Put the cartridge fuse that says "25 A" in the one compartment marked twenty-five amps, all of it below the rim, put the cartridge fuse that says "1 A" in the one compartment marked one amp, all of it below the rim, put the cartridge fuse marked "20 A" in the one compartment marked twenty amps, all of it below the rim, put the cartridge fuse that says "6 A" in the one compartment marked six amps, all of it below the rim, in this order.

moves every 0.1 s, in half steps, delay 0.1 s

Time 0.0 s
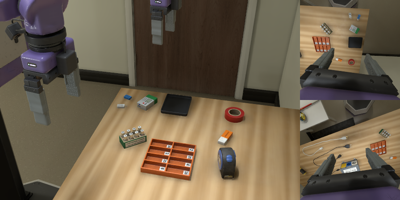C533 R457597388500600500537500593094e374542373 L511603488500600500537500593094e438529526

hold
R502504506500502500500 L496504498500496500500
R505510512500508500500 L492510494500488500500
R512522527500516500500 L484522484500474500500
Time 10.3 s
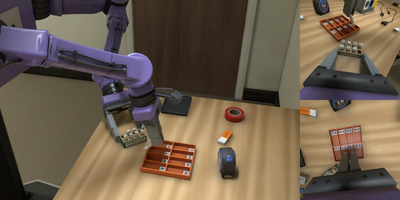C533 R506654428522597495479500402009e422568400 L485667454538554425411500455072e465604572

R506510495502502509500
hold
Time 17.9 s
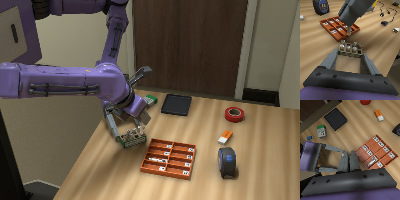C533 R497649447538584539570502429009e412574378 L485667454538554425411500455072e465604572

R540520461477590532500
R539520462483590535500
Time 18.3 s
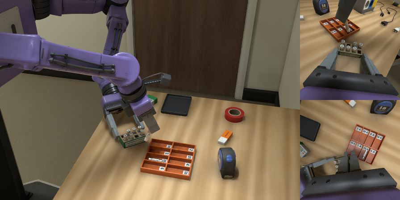C533 R504652440533594510527501404009e419566394 L485667454538554425411500455072e465604572

R525518471496572529500
R522516476499560524500
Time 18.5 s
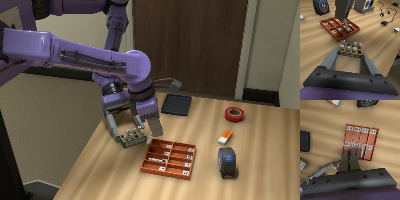C533 R506654438525597502504501400009e422568400 L485667454538554425411500455072e465604572

R516514481501546520500
R511508488503532513500
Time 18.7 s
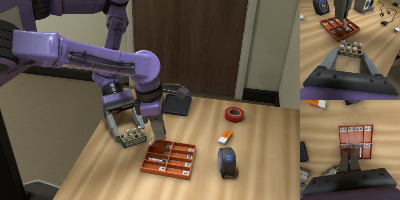C533 R508655435519598498488500401009e425571405 L485667454538554425411500455072e465604572

R505506493501518507500
R502502496
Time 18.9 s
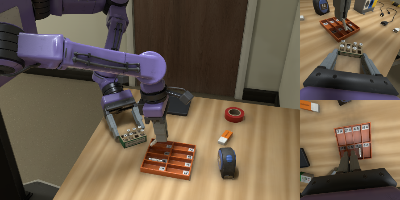C533 R509656435515599497479500402009e426574408 L485667454538554425411500455072e465604572

hold
hold
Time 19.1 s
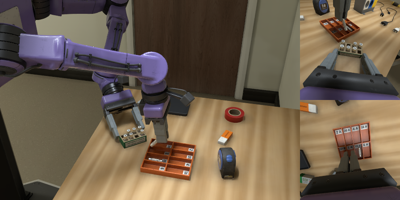C533 R509656434514599497477500403009e427575409 L485667454538554425411500455072e465604572

hold
R500514500
R500528500
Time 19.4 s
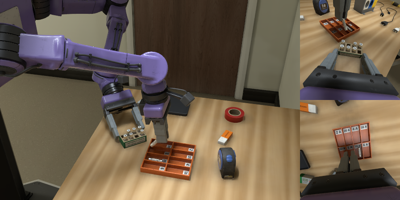C533 R509656434514599496477500403009e427575409 L485667454538554425411500455072e465604572

R500534500
R502530499
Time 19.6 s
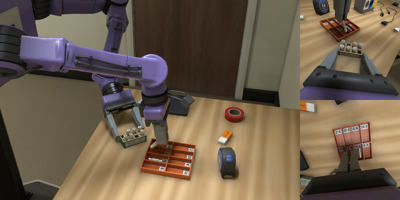C533 R509659434514599496477500403009e427576409 L485667454538554425411500455072e465604572

R506522498
R512518498
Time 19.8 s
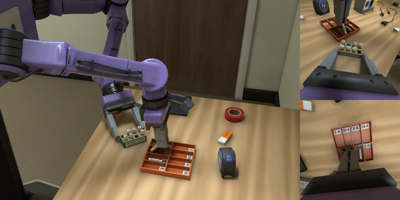C533 R509661434514599496477500403009e427578409 L485667454538554425411500455072e465604572

R516516497
R516518497
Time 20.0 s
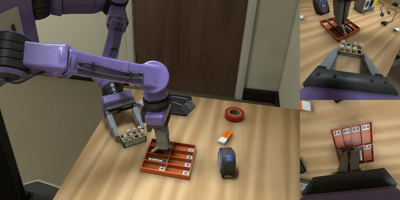C533 R510662434514599496477500403009e428579410 L485667454538554425411500455072e465604572

R513518497
R510516497500500500510
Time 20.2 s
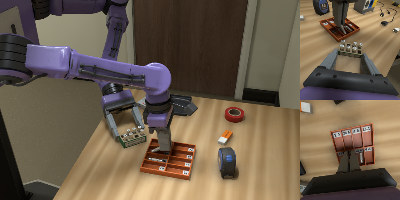C533 R512664434514599497477500403009e428581411 L485667454538554425411500455072e465604572

R506510498500500500508
L500500500
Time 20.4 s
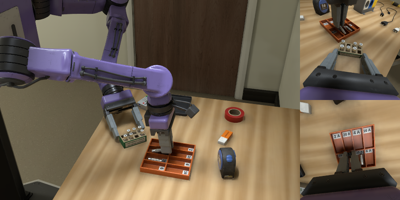C533 R513665433514599497477500403019e429583412 L485667454538554425411500455072e465604572

hold
hold
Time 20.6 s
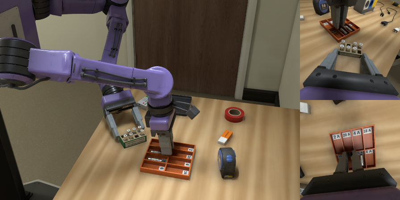C533 R513666433513599497477500403017e429584412 L485667454538554425411500455072e465604572

hold
hold
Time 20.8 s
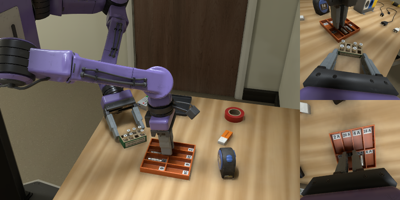C533 R513665433513599497477500403017e429584412 L485667454538554425411500455072e465604572

hold
R500496500
R500492503500494497500
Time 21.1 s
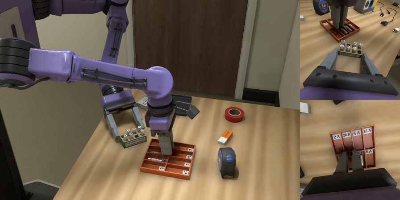C533 R513665433514599497477500403017e429584412 L485667454538554425411500455072e465604572

R494484508499484493500
R490478513498470486500
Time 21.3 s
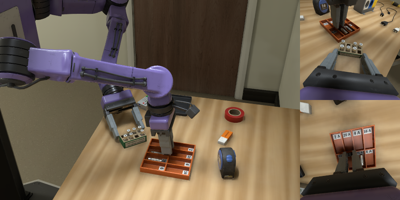C533 R513665434514599497479500402017e429584412 L485667454538554425411500455072e465604572

R484474521499456480500
R479470528499444474500e475438448
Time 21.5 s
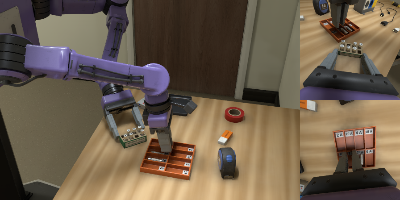C533 R512663435519598497487500401017e428581410 L485667454538554425411500455072e465604572

R473468536502432472500
R467466541504422468500
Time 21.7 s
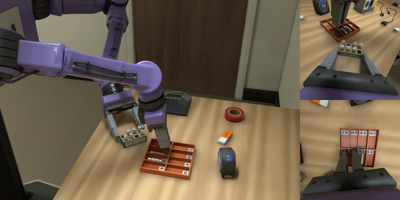C533 R510661437526597501503500400017e426576405 L485667454538554425411500455072e465604572

R464470544510416465500
R462474542514412464500
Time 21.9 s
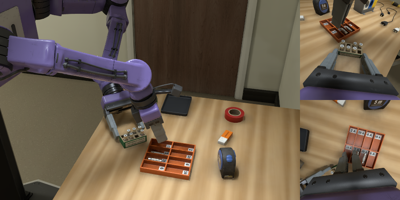C533 R508658440534594508525500403017e424572400 L485667454538554425411500455072e465604572

R461482543520410468500
R461488541524410469500
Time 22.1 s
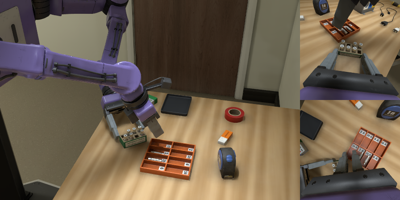C533 R505656444539590521548500412017e420570393 L485667454538554425411500455072e465604572

R463494537527416472500
R466498531528422477500
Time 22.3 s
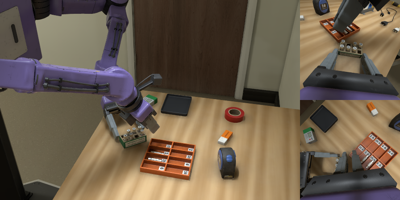C533 R501655448539585537569500427017e417574385 L485667454538554425411500455072e465604572

R469504526526430481500
R474506522525440487500
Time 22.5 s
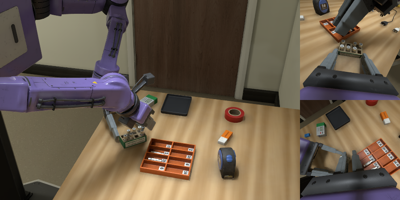C533 R498655450534579550583500444017e414582379 L485667454538554425411500455072e465604572

R480508517521454490500
R486506512516468494500
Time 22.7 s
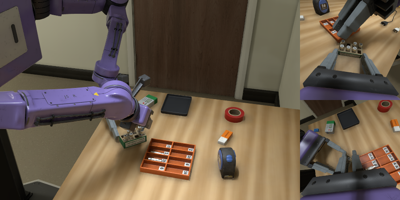C533 R496655452528574561591500458017e413589376 L485667454538554425411500455072e465604572

R491504508509480498500
R495502504504490499500
